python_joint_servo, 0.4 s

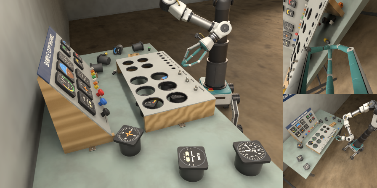R joints 49 35 -101 97 18 -111 -33, 508 -325 837, 28 -77 -57, -20 54 -82, 0, tips 0 -6 199, 5 3 200, -5 3 200. Torso joints 487. Base. Camera 1703 -457 1392, -84 -9 -53, -6 100 -8
arm.servo_j([0.850, 0.603, -1.761, 1.697, 0.319, -1.944, -0.572])
arm.gripper.move(0.000)
arm.move_thumb(0.000, -0.006, 0.199)
arm.move_index(0.005, 0.003, 0.200)
arm.move_middle(-0.005, 0.003, 0.200)
torso.move(0.487)
base.move(0.000, 0.000, 0.000)

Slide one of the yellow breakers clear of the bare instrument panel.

arm.servo_j([0.880, 0.597, -1.799, 1.694, 0.356, -1.940, -0.707])
arm.move_thumb(0.000, -0.001, 0.198)
arm.move_index(-0.001, -0.001, 0.197)
arm.move_middle(0.002, -0.001, 0.197)
